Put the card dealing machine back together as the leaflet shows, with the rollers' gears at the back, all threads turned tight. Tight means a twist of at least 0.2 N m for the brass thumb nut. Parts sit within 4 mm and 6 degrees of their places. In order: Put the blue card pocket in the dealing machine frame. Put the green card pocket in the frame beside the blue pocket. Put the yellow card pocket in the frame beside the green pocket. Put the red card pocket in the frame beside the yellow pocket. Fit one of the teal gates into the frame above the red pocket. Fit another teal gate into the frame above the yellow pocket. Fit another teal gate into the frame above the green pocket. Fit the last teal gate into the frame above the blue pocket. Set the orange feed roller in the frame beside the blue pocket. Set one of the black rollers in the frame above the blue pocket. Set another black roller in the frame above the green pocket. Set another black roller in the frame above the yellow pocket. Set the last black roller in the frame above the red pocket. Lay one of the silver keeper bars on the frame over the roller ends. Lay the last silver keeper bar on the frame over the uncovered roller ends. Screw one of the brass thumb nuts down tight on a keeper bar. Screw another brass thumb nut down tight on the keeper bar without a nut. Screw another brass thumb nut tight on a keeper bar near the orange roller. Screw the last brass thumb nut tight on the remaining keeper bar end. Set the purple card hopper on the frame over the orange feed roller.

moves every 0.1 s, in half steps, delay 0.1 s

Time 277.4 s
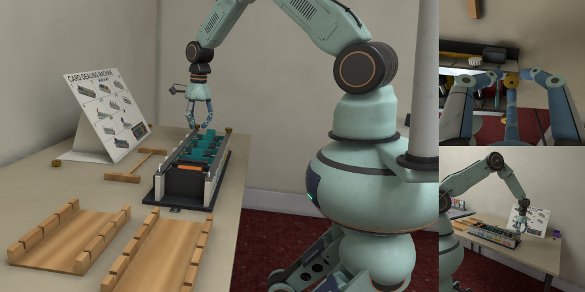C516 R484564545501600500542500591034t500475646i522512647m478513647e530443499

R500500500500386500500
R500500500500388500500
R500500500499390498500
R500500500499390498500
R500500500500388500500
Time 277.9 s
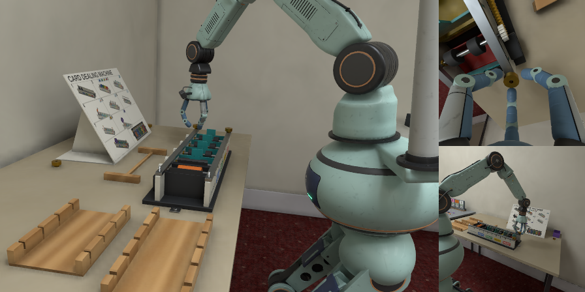C516 R484564545501600500443500582035t500474646i522513647m478513647e530443499

R500500500500388500500
R500500500500388500500
R500500500500388500500
R500500500500388500500
R500500500500388500500
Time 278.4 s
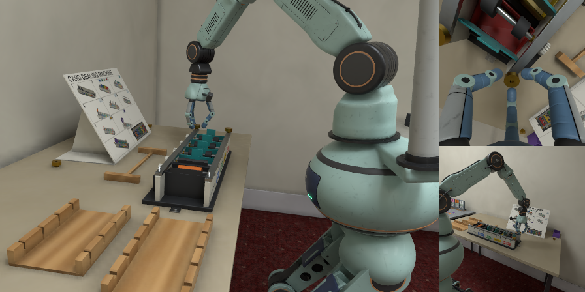C516 R484564545500600500400500491035t500474646i522513647m478513647e530443499

R500500500502388499500
R500500500502388499500
R499500498499388498500
R500500500499388498500
R500500500500388500500
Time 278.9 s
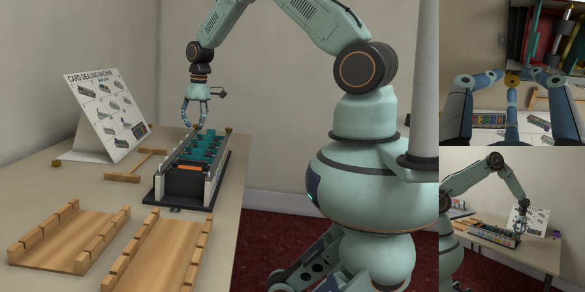C516 R484564545501600500457500410035t500474646i522513647m478513647e530443499

R500500500500388500500
R500500500500394500500
R500502500500418500500
R500502500500448500500
R500500500500476500500
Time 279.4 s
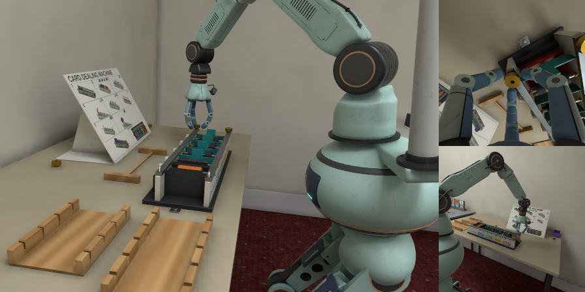C516 R484565545501600500543500410035t500474646i522513647m478513647e530443500

R500500500
hold
hold
Rt500504500i496498500m504498500
R502500499501502502500
R502500499501506502500t500504500i496498500m505497500
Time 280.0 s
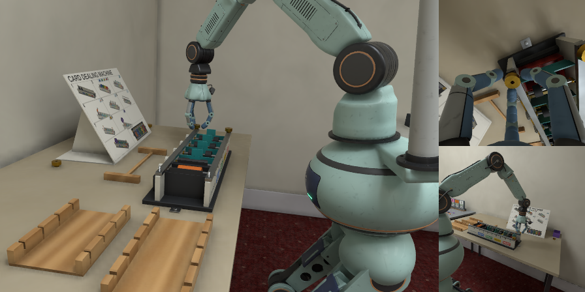C516 R484565545500600500548500412032t500476646i521512647m479512647e530443500

R500498500500508500500t500504500i496497500m505497500
R500500500500516500500t500504500i496498500
R500500500500526500500t500505498i493496497m507496496
R500500500500548500500t500509495i487492492m514492492
R500500500500570500500t500509495i486492492m514491492
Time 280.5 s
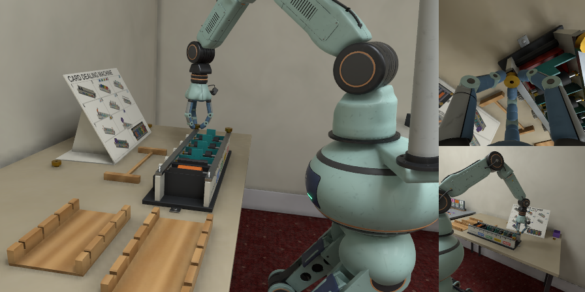C516 R484565545500600500533500406022t500481646i517509647m484510647e530443499

R500498500500588500500t500510495m513491492
R500498500500600500500t500508496i489494494m511492493
R500498500499606503500t500511495i486492492m514490491
R500498500499606503500t500513494i483491490m516488490
R501498502500606500500t500515493i480490488m519487488
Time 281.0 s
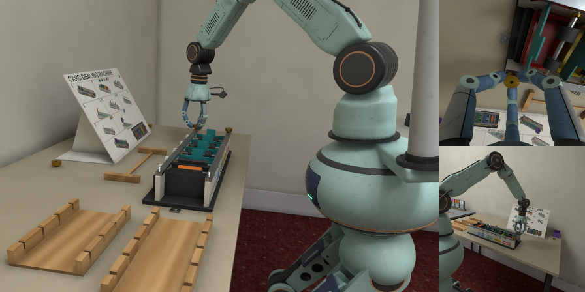C516 R484565545499600500449500414020t500481645i516509646m485510646e530443499

R500498500500606500500
R500498500498606501500i481489488
R500498500498608501500i481489489m518487489
R500498500500606500500
R500498500500604500500
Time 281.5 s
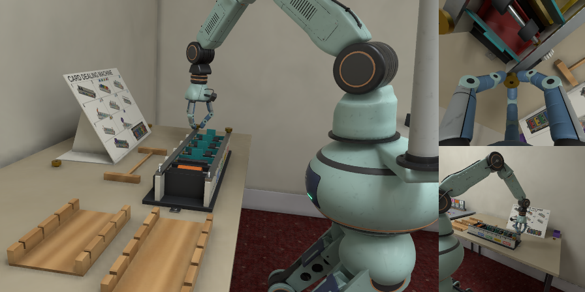C516 R484565545500600500400500496020t500482645i515509645m485509646e530443499

R500498500499606503500
R502498499499606503500t500514493i483490490m517487489
R502498499498606501500
R500498500500604500500
R500498500500606500500
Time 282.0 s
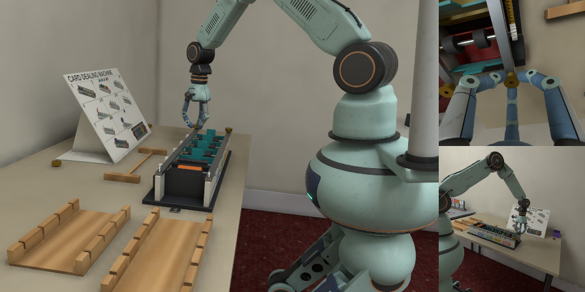C516 R484565545500600500441500581020t500482645i515509646m485509646e530443499

R499496498498606501500
R499498498499606503500
R499498498501606502500
R499496498500606500500
R499498498498606501500
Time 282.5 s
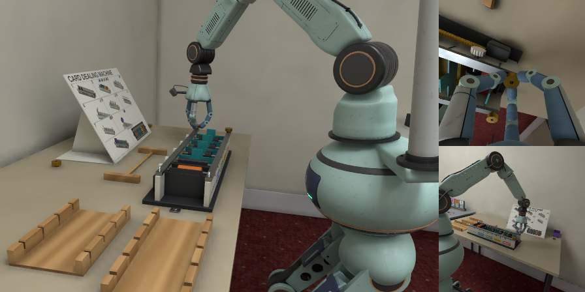C516 R484565545500600500535500594020t500482645i515509646m485509646e530443499

R499498498500606500500
R499496498500606500500
R499496498501606502500
R497496499501606502500
R497496499500606500500
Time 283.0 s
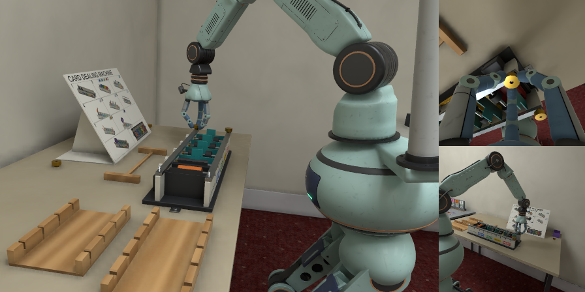C516 R484565545500600500597500523020t500482645i515509646m485509646e530443499

R498496501498602501500i484489490m516487489
R498496501501584502500
R498496501501562502500
R498496501500534500500
hold
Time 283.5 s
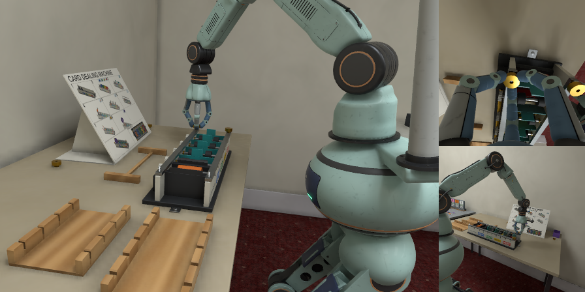C516 R484565545500600500587500450020t500482645i515509646m485509646e530443499

hold
Rt500510495i488492493m512489493
R498496501501494502500t500504499i496497498m504496498
R498496501501476502500t500499500i501500500m499501500
R498498501500452500500t500497500i503501500m498502500
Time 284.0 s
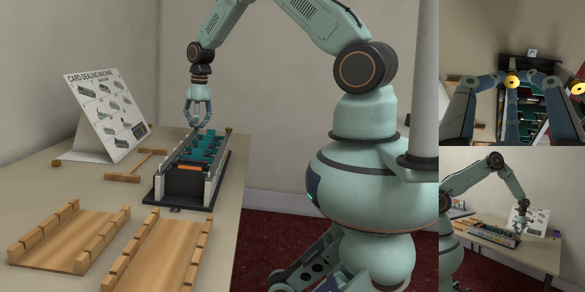C516 R484565545500600500587500452022t500481646i516510646m484510646e530443499

R498498501502422499500t500495500i504501500m497502500
R500500500502400499500t500496500
R502500499500390500500t500499500
R502500499499390498500t500499500i502501500m497501500
R500500500502388499500i502501500
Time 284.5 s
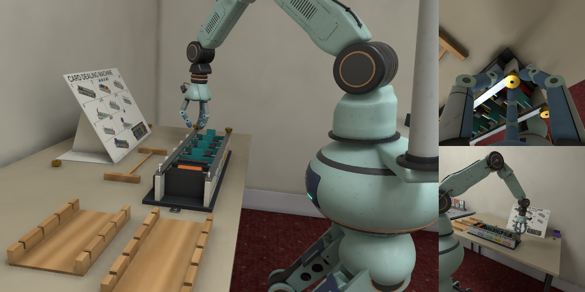C516 R484564545500600500595500531030t500477646i520511646m481512647e530443499

R500502500500388500500t500498501i502501500
R500500500500390500500i501501500
R500500500500388500500m499501500
R500500500502390499500t500499500
R500500500502390499500
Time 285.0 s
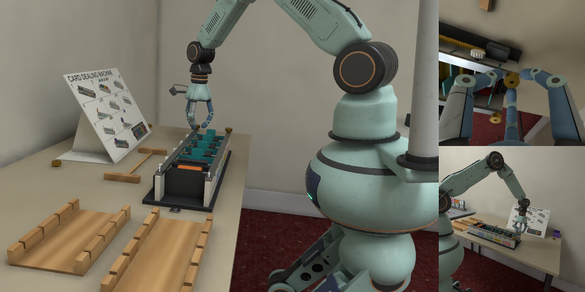C516 R484565545499600500521500598035t500475647i522512646m478513647e530443499

R500500500501388497500
R500500500499386498500
R500500500500388500500
R500500500500390500500
R500500500502388499500
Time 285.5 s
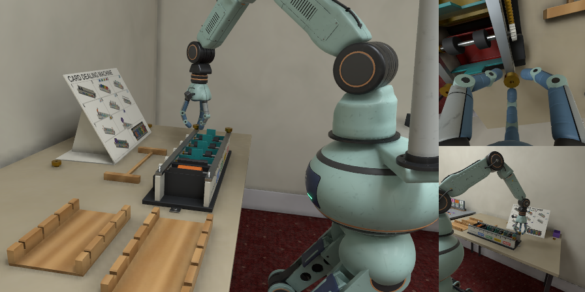C516 R484565545499600500427499568035t500474646i522513646m478513647e530443499

R500500500502390499500
R500500500502388499500
R500500500499390498500
R500500500499388498500
R500500500502388499500
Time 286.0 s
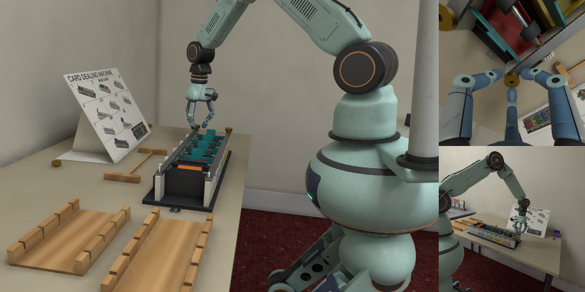C516 R484565545500600500404500472035t500474646i522513646m478513647e530443499

R500500500502386499500
R499500498500388500500
R500500500500390500500
R500500500502390499500
R500500500502388499500
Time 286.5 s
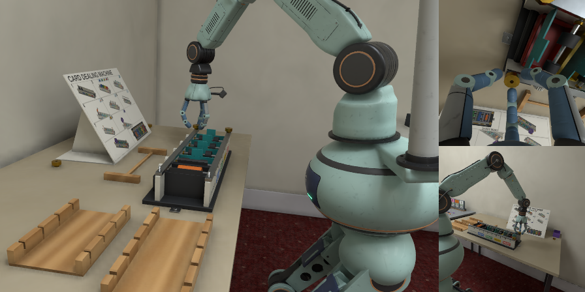C516 R484565545500600500476500403035t500474646i522513646m478513647e530443499

R500500500500392500500
R500500500500420500500
R500502500500450500500
R500502500500476500500
R500500500500492500500
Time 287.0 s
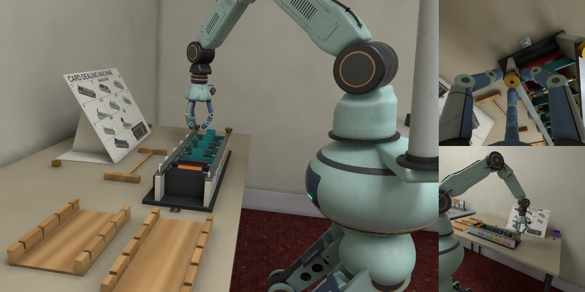C516 R484565545500600500547500412035t500474646i522513646m478513647e530443499

hold
hold
Rt500505500i496498500m504497500
R500502500502502499500
R500502500502506499500t500505500m504497500
R500500500500508500500t500505500i496498500m504498500
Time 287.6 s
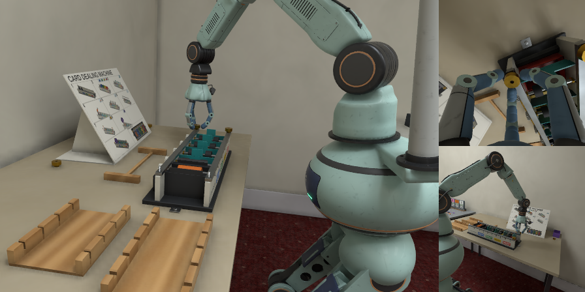C516 R484565545500600500548501412029t500478646i520511646m480511647e530443499

R501500502500516500500t500501500i499500500m501499500
R500500500500526500500t500505498i493496497m508496497
R500500500500548500500t500510495i487492493m513492493
R500500500498570501500t500509496i488493494m512493494
R500498500498588501500t500509495i487493493m511492493
